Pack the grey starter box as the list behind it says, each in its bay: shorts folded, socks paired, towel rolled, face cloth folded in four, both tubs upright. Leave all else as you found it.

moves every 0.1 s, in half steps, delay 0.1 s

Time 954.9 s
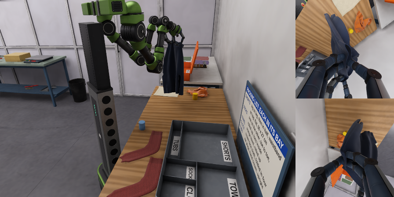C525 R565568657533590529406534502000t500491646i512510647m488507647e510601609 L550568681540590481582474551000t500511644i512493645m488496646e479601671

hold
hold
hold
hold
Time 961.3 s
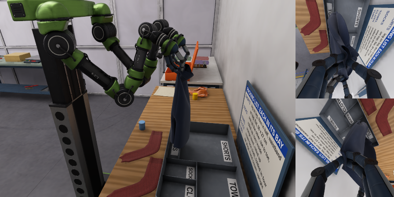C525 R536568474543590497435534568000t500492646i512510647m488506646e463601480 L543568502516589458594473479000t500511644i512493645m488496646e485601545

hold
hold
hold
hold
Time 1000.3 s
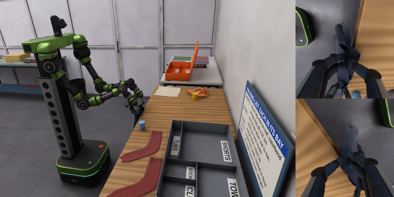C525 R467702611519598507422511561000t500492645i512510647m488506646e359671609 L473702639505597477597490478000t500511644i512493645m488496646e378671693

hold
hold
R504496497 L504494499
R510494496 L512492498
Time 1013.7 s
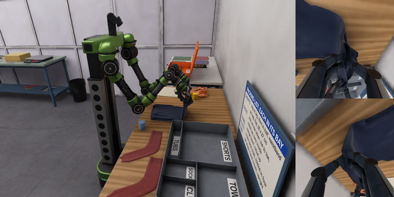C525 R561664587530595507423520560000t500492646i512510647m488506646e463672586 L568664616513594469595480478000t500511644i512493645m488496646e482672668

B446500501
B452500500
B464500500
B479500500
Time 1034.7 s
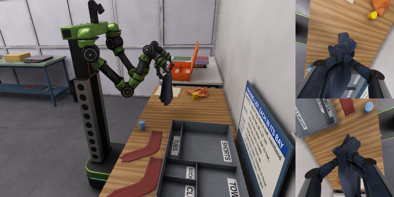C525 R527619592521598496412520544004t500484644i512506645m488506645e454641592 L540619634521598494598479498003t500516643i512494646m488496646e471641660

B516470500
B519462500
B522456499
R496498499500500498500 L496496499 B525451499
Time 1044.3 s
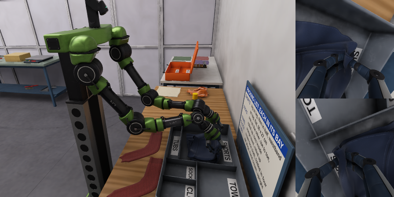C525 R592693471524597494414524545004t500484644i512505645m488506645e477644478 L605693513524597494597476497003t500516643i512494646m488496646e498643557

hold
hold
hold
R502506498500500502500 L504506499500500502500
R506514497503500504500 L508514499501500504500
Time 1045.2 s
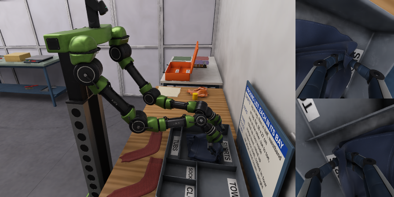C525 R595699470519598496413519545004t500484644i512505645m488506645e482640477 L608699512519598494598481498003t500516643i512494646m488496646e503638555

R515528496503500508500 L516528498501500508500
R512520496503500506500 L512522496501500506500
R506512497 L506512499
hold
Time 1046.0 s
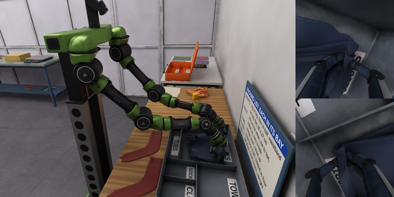C525 R598703470515599498412514545004t500484644i512505645m488506645e488636476 L611704511514599494599486498003t500516643i512494646m488496646e509632553

hold
R500498500500500502500i500484492m500484492 Lt500480490m500518490
Rt500513494i500493496m500493496 L500496500500500502500t500487495i500508495m500508495
R500496500t500498499i500510500m500510500 Lt500502500i500490500m500490500
R500496498500500502500t500487501i500521501m500521501 L502496502t500513502i500479501m500480501
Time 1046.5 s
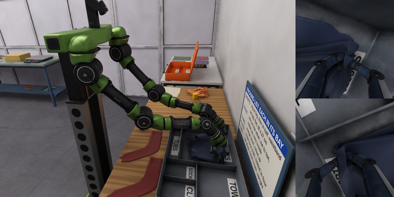C525 R598703469514599498412513545007t500484643i512507645m488508645e489635476 L611703511513599494599487498006t500516643i512493645m488493646e510632553

Rt500485502i500523501m500523501 L500496502500500502500t500516502i500477501m500477501
R500496500502500502500t500485502i500519501m500518501 Lt500516502i500482501m500480500
R500494500t500492501i500509500m500508500 L498496500500500502500t500506501i500492500m500490500
R500494500502500502500t500499500i500503500m500502500 L498496500500500502500t500501500
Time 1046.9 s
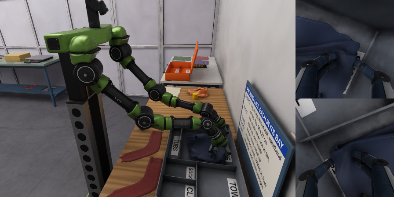C525 R598703469513599499412512545045t500468645i512529646m488530646e490634476 L611703511512599494599488498044t500532646i512471647m488471646e511631552

R500494500t500501500i500499500 L500494500
R500496500500500502500t500505499i500496500m500497500 L500494500500500502500
Rt500509498i500493499m500493499 Lt500499500m500501500
Rt500511498i500492499m500492499
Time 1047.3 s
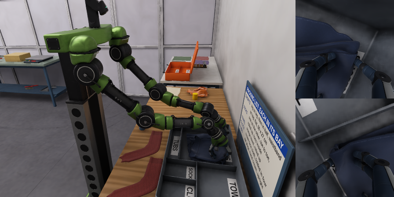C525 R599703469512599500412511545038t500471645i512527646m488527646e491633476 L612703511510599495599489497043t500531645i512471646m488470647e512629552

Rt500507499
Rt500503500
Rt500492502i500507501m500506501
Rt500491502m500507501
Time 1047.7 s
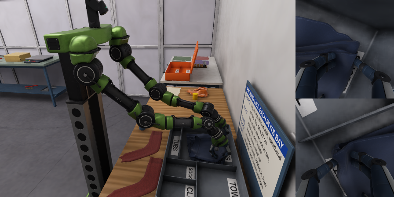C525 R599703469512599500412511545029t500477644i512522646m488523646e491633476 L612703511510599495599490498042t500530646i512471646m488471647e512629552

hold
Rt500497500
hold
R496496501
hold
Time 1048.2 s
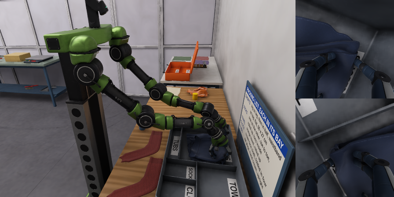C525 R599703469512599500412511545042t500469645i512529646m488529646e491633476 L612703511510599495599490498042t500530646i512471646m488471647e512629552

hold
hold
R498482500 L498484500
R496466499500500498500 L496466501500500498500
R496442499497500496500 L494444503499500496500
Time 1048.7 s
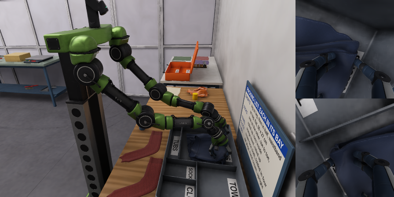C525 R599700469512599500412511545042t500469645i512529646m488529646e490634476 L612700511511599494599489498042t500530646i512471646m488471647e511630552

R490426500497502496500 L490426504501498494500
R475414496498504498500 L478416512501494496500
R454414493498508500500 L463414520502492500500
R440418489499510504500 L448418530503488504500
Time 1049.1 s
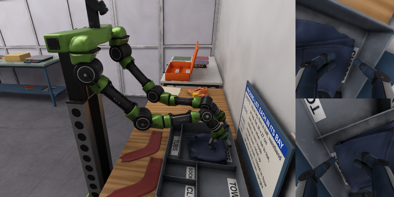C525 R595686468514599498413513547042t500469645i512529646m488529646e485638476 L609687513513599495599487500042t500530646i512471646m488471647e506636554

R431420486501512506500 L440418534503486506500
R427422485501512508500 L438420534503486508500
R427422485501512508500 L438422534503486508500
R427422485499512508500 L438422534503486508500
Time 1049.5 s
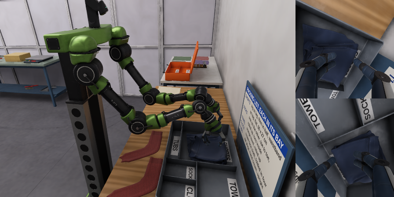C525 R583672466511599498416510553042t500469645i512529646m488529646e479643476 L598673519511599497599490508042t500530646i512471646m488471647e500641557

R429424485499512508500 L437424536503486508500
R433426486499512508500 L440426534503486508500
R437434488501512508500 L446434531503486508500
R450446490501510506500 L457446525503490506500
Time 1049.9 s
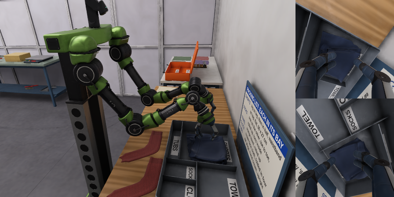C525 R571659463507600497420507559042t500469645i512529646m488529646e476645475 L588660525507600499598493517042t500530646i512471646m488471647e497643558

R462460492 L468460517503492504500
R477476495499504504500 L481476511
hold
hold
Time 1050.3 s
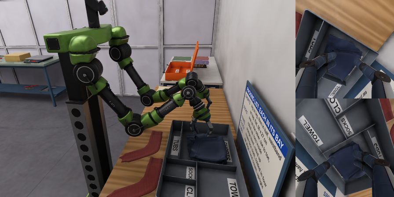C525 R566654462504600497422506562042t500469645i512529646m488529646e476645475 L584655527506600501598494520042t500530646i512471646m488471647e497643558

R498498500500500500500
hold
hold
R506508501
R516520501500498500500
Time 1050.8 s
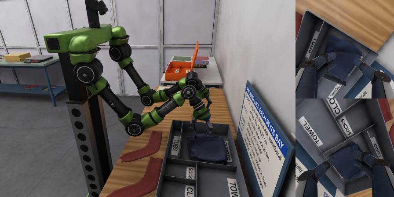C525 R566654462504600497422505562042t500469645i512529646m488529646e476645475 L584654527505600501598494520042t500530646i512471646m488471647e497643558

R529536504500498502500
R537546506502496502500
R546556507502496502500
R552562506502496502500
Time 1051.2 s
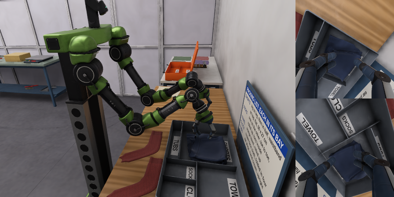C525 R571661463503600497420504560042t500469645i512529646m488529646e478643475 L584655527505600501598494520042t500530646i512471646m488471647e497643558

R556566507502496502500
R556568507502494502500
R556568507
R556568507502494500500
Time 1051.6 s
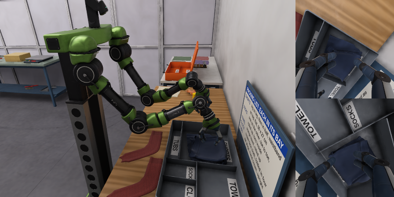C525 R582673464501600499419501558042t500469645i512529646m488529646e484639475 L584655527506600501598494520042t500530646i512471646m488471647e497643558

R554568508502494500500
R552568508502494500500
R539574506
R527578506
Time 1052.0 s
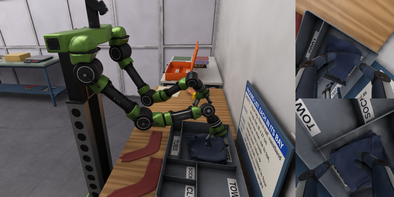C525 R591686465500600500417500555042t500469645i512529646m488529646e491633475 L584655527506600501598494520042t500530646i512471646m488471647e497643558

R515578504
R507572503
R500560502
R498544502
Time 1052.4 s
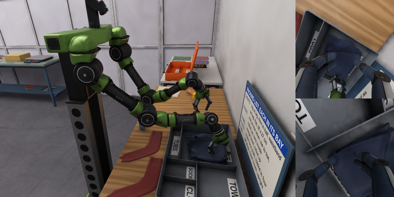C525 R595700466500600500417500555042t500469645i512529646m488529646e495629475 L584655527505600501598494520042t500530646i512471646m488471647e497643558

R498524500t500501500
hold
R496500501
hold
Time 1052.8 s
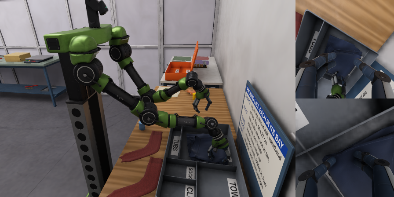C525 R595704466500600500417500555042t500469645i512529646m488529646e495628475 L584655527505600501598494520042t500530646i512471646m488471647e497643558

hold
hold
R498486500
R496472501
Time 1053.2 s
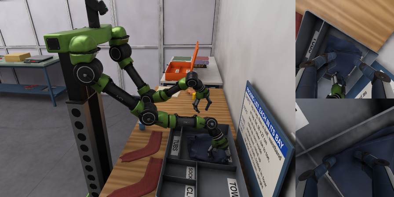C525 R595704466500600500417500555042t500470645i512529646m488529646e495629475 L584655527505600501598494520042t500530646i512471646m488471647e497643558

R496450499t500501500
R494436499
R490422498t500500501
R481416497t500499500
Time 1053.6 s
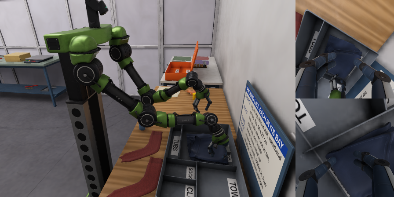C525 R594694466501600500417501555041t500470645i512529646m488529646e492632475 L584655527505600501598495520042t500530646i512471646m488471647e497643558

R467418495500502500500
R454422493498504498500
R443428495
R440428493498506498500
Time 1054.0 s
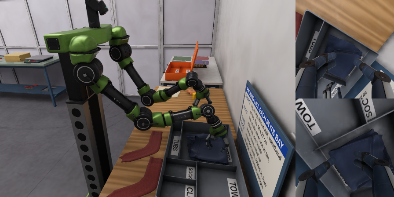C525 R587680465502600499417502556042t500469645i512529646m488529646e486638475 L584655527505600501598495520042t500530646i512471646m488471647e497643558

R440430493
R440430493498506500500
R440430493498506500500
R440430493498506498500
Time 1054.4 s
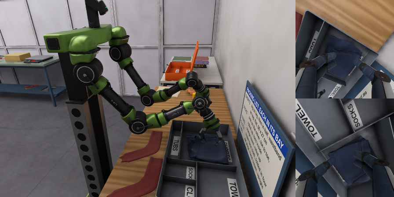C525 R577668464503600498420504559042t500469645i512529646m488529646e479642475 L584655527505600501598495520042t500530646i512471646m488471647e497643558

R444434495
R448442494498504500500
R459452494498504500500
R469464497
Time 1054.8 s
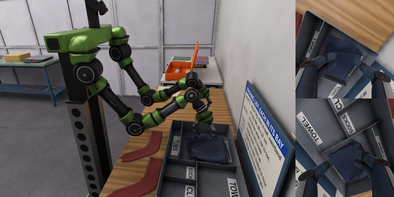C525 R568657462504600497421505561042t500469645i512529646m488529646e476645475 L584654527505600501598494520042t500530646i512471646m488471647e497643558

R482478499500502500500
hold
hold
hold
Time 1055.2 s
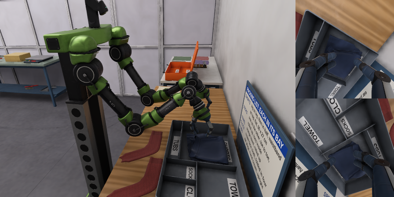C525 R566654462504600497422505562042t500469645i512529646m488529646e476645475 L584655527505600501598494520042t500530646i512471646m488471647e497643558

hold
B495496500
B488490500
B479483499
B470477499
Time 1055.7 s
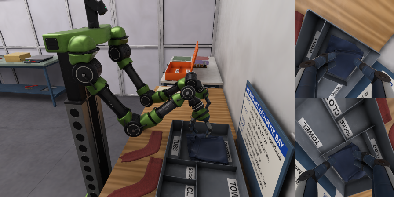C525 R561655460504600496422505562042t500469645i512529646m488529646e470645472 L579655525505600500598495520042t500530646i512471646m488471647e491643555

L489494494 B463471499
B458466499
B453462498
B450460498
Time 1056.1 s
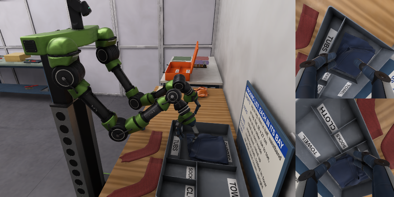C525 R539654449504600497422505562042t500469645i512529646m488529646e449645462 L557655514505600501598495520042t500530646i512471646m488471647e470643545

B449459499
B450460499
B452461498
B455464498
